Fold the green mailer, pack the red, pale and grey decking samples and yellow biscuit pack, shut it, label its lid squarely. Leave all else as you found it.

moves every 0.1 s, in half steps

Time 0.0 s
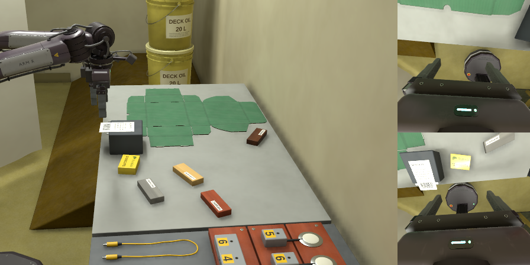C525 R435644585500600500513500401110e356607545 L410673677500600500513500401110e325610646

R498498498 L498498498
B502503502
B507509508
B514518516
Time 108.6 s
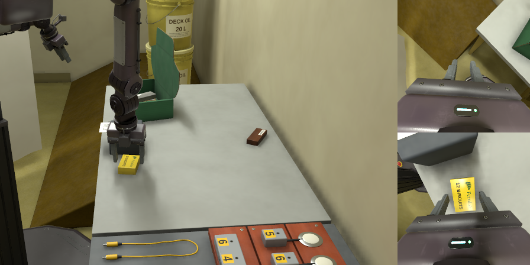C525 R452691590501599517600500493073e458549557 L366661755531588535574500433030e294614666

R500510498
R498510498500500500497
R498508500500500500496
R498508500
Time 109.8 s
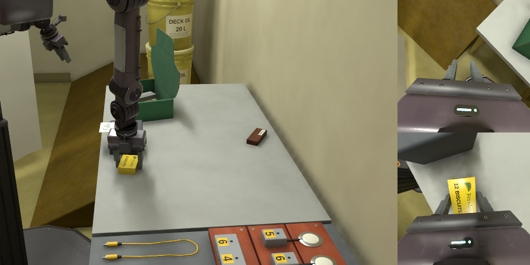C525 R452695589501599517600500493060e458553558 L366661755531588535574500433030e294614666

R498498500500500500497
hold
R498498500500500500497
hold
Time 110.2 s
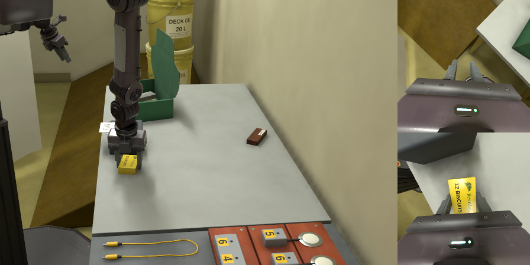C525 R452695589501599517600500493054e458553558 L366661755531588535574500433030e294614666

R498498500500500500497
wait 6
R498498502
hold
hold
hold
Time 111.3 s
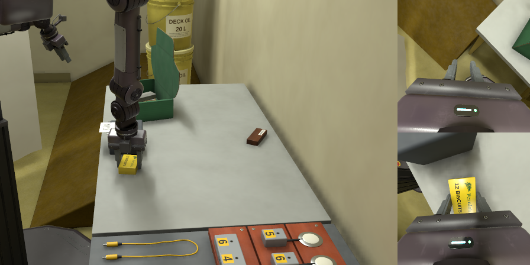C525 R452695589501599517600500493053e458553558 L366661755531588535574500433030e294614666

R496454499500502498500
R496408499500506498500
R499392506500514500500
R497400520500522500500
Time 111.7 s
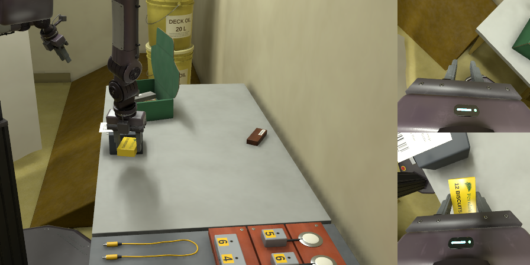C525 R452680590502599517599500488053e457538557 L366661755531588535574501433030e294614666

R499424548500526500500
R502450577502528500500
R501476597502528500500
R500492603500526500500
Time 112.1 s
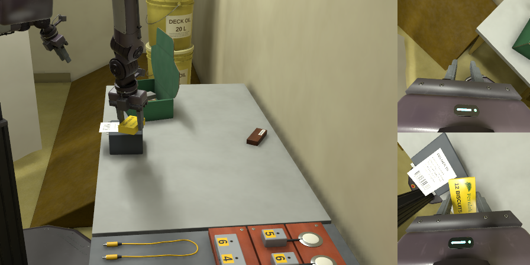C525 R453668608506598516594500465053e456533556 L366661755531588535574500433030e294614666

R500498603500526500500
R502498603500528500500
R502498603500528500500
R500498603500526500500
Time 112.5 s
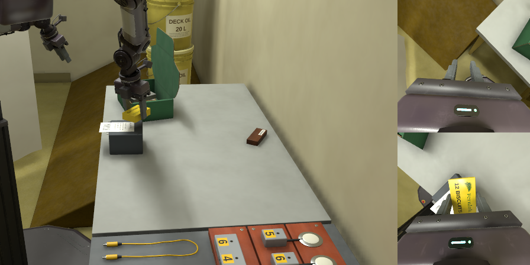C525 R454668631509598515585500447053e460550560 L366661755531588535574501433030e294614666

R500498603500526500500
R500498603500528500500
R500498603500528500500e517590583
R500498603500528500500e515578595
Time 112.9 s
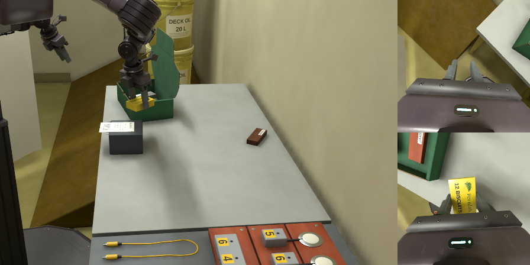C525 R455668654512598513572500430053e464571574 L366661755531588535574500433030e294614666

R500498603500526500500e507572600
R500498603500526500500
R500498601500528500500
R498498601500528500500
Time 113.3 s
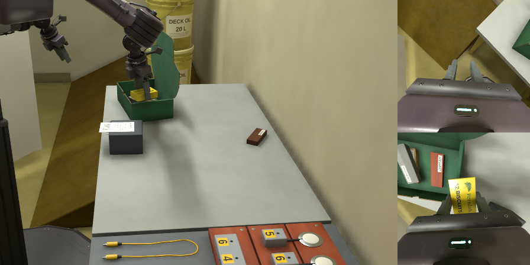C525 R455668677514599510556500417053e464586596 L366661755531588535574500433030e294614666

R500498603500528500500
R500504601500526498500
R500526589500522498500
R498552570500518500500
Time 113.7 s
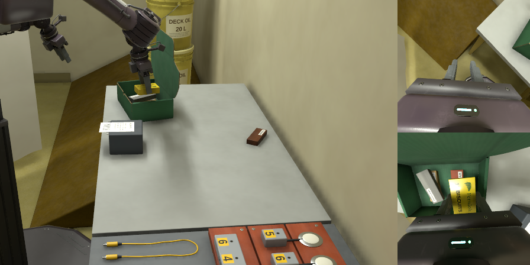C525 R456672698516599506539499408053e459592619 L365661755531588535574500433030e293614666

R499578540502510500500
R500590514502504498518e481516520
R501570496
R501538496
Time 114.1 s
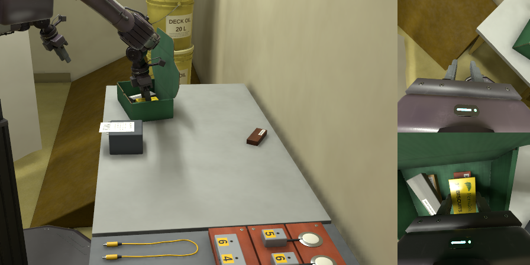C525 R456688702516598506536500407053e455595626 L365661755531588535574500433030e294614666

R501516496
hold
R499500496
hold
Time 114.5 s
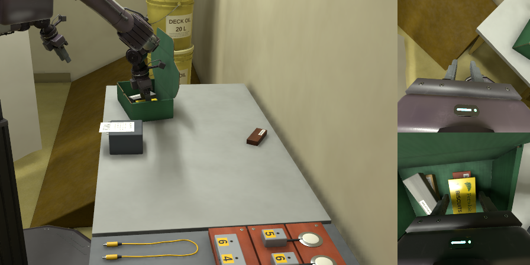C525 R456689702516598506536500407071e454596626 L365661755531588535574500433030e294614666

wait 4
R500500498
hold
hold
hold
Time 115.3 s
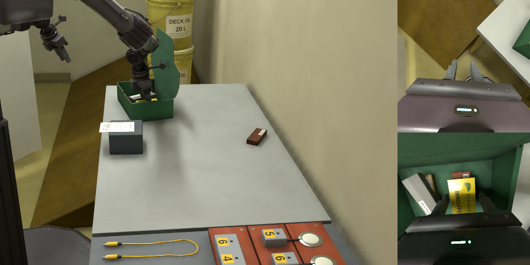C525 R456690702516598506536500407071e454596625 L365661755531588535574500433030e294614666

R498458498
R498418498
R500404500500500500500
R500412498e517478508
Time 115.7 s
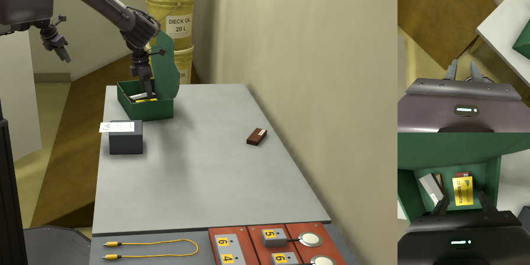C525 R456674702516598507536500407071e457594624 L365661755531588535574500433030e294614666

R500444498
hold
hold
hold
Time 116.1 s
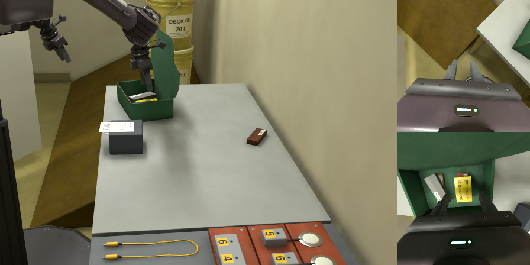C525 R456669702516598506536500407071e458592625 L365661755531588535574500433030e294614666

B500501499
B501504492
B503511478
B505520462
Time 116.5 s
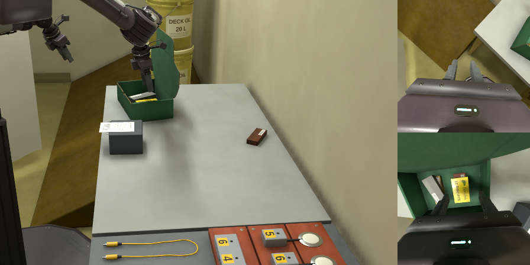C525 R458669699516599506532500405071e457592623 L369661756533588534571501430030e294614669

B507527449
B509532440
B510536434
B511537430
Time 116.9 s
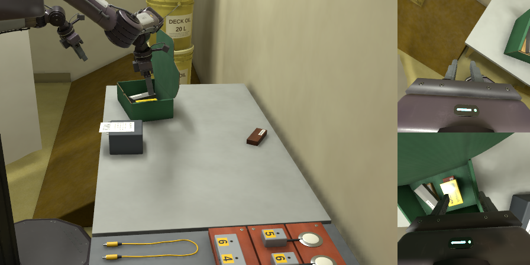C525 R460669691517598502513500401071e447592617 L384661764539588527556500417030e294614691

B511536431
R500498498 B510533436
B508529444
B506523455
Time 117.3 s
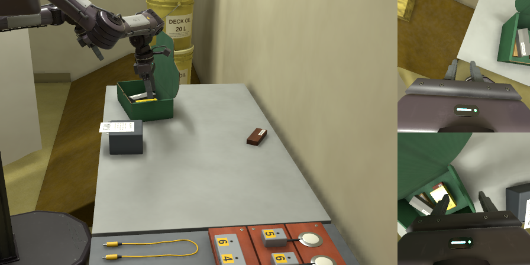C525 R462669683517598499496500400071e434592611 L400661767542588520542500409030e299614714

B504516469
B502508484
hold
hold
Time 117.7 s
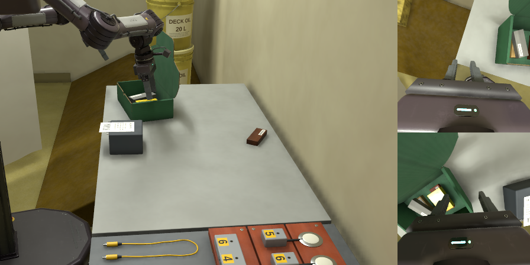C525 R462669679517598498490500400071e430592609 L405661768544588517536500407030e301614720

hold
hold
hold
R500498500500498500468 L502498502500502500510
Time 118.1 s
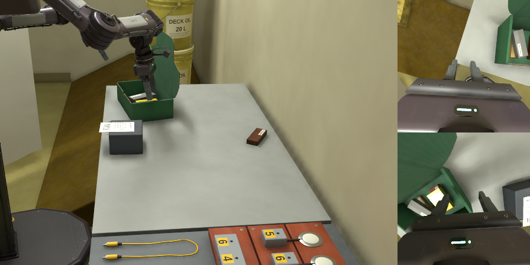C525 R462669679517599498491500400071e430592610 L405661767544588517536500407030e301614720

R505492495505486497500 L514492502498514498500
R512484487507472495500 L528486502499528496500
R514482484509466493500 L536484499499534496500
R516482486509464493500 L536482499499536496500
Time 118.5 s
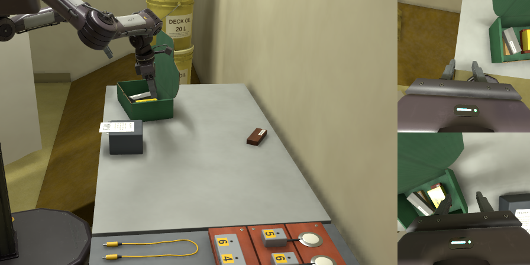C525 R465666677521598507511505401053e430590602 L412658768549587507516499401040e314618717

R514484488509464493500 L534482501497536495500
R514482490509466493500 L534482503497534495500e565510559
R514482490509466493500 L534482501499534496500e522500602
R512480489509466493500 L532484502499536496500e497488629
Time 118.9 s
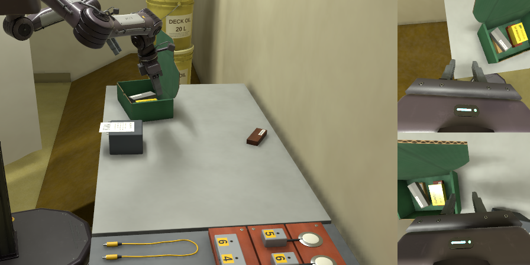C525 R469663675522596520538510408039e429586592 L420654768552585492489497401040e327620730

R512480489509464493500 L530484502497536495500e495476628
R512482487509464493500 L530482502497534495500e504468616
R514482488509466493500 L532482500497534495500e514464601
R514482486509466493500 L532484500497536495500e524462588
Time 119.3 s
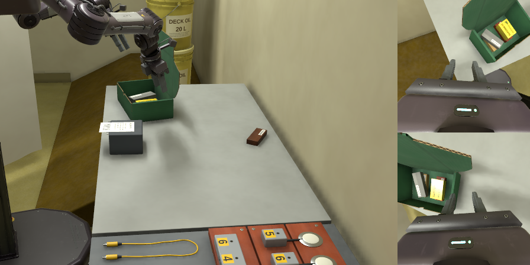C525 R472659672520593531561513422039e427581584 L428651769550583477463496407040e327614755

R514482488509466493500 L532484500497536494500e532460577
R512482487509466493500 L532482500497534494500e537458570
R510480487509466493500 L531484498499534496500e544456563
R510480485509464493500 L531486498499534496500e551454553
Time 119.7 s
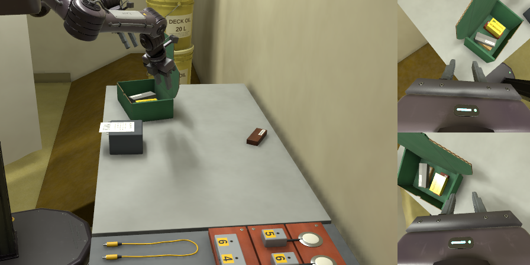C525 R475655670515589542580514442039e426577578 L435648769545581462440496420040e335605770

R512482486509464493500 L533488496499534496500e554452546
R512482486509466493500 L533490492497534494500e561452539
R512482487509466495500 L534494490497534494500e564452531
R512482489509466495500 L532496488499534496500e571448524
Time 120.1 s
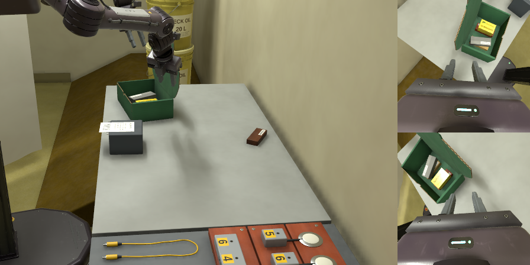C525 R478651667507586550592514464039e426574576 L442647768537579451423497436040e347594779

R513482492509466493500 L530498486499534496500e576446517
R513484492509466493500 L530500484499534496500e584444507
R514484498509464493500 L535506481499532496500e592446492
R516486504509464493500 L537506481499526496500e594450478
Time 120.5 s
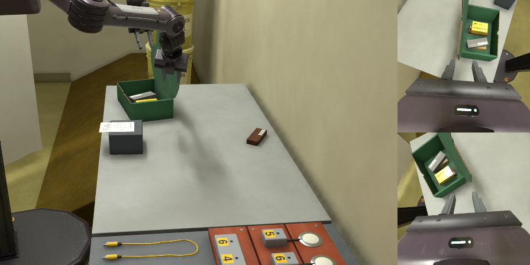C525 R482648666496582557599510494039e429572578 L451648764525577441408499460040e364583781

R517490510509466493500 L524502489500514498500e564466478
R514494516509466493500
R509496521509466493500
R505498523507466493500
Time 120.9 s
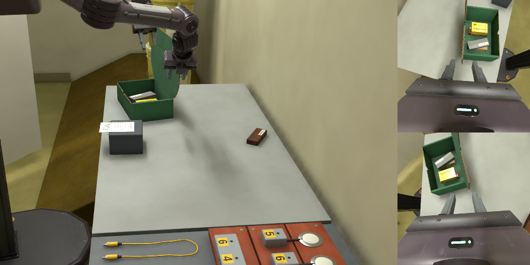C525 R485647670484578560598504520039e434571587 L453648763523577440407500464040e370579779

R506504529507468493500 L494500499
R510506534507472495500
R507504521503484496500
R501500506500496498500
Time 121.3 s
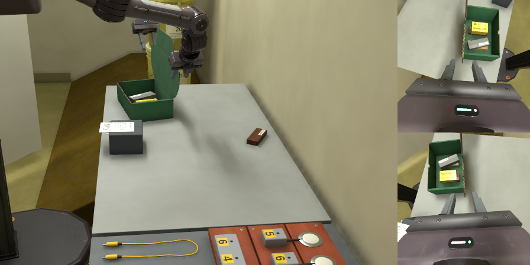C525 R488648676476577560593500537039e440569600 L454649764523577440407499464040e370579779

hold
L493496495500500498500
hold
R496498499
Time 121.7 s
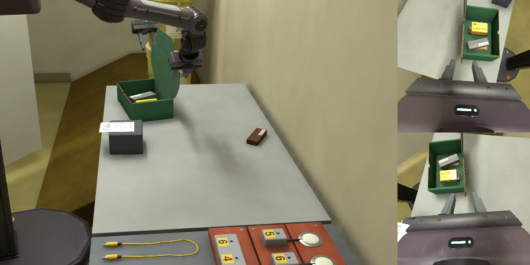C525 R487648675477577560593500536039e440569600 L453648763523577440407500464040e370580779

R496500501 L499500496
R495512509 L504510488
R489524519500500500460 L505522478500500500460e524494487
R487528524 L507528475e526492487
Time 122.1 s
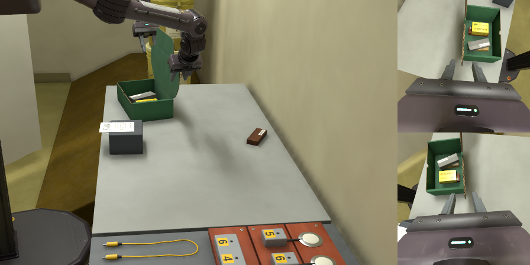C525 R486652678476577560593500536039e440571602 L455652761523577440407500464040e371579778

R489526523 L507526477e526494487
R490516513 L502514484
L497502494500500500500
hold
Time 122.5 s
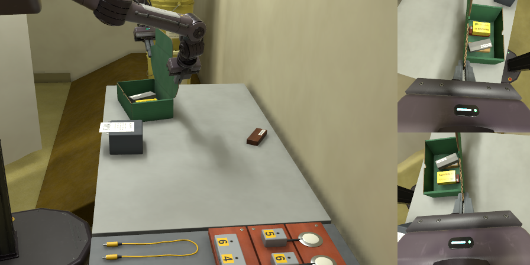C525 R486655681477577560593500536002e440573605 L456655758523577440407500464003e373579777

L496496497
hold
hold
hold
hold
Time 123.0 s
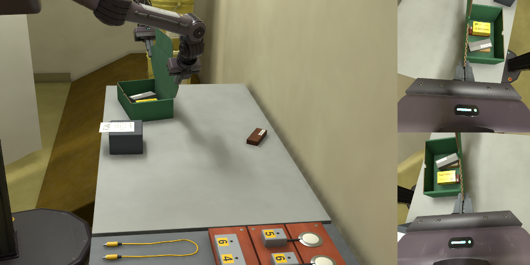C525 R486655681477577560593500536002e440573605 L456655758523577440407500464002e373579777

L492494497
R494494499
hold
hold
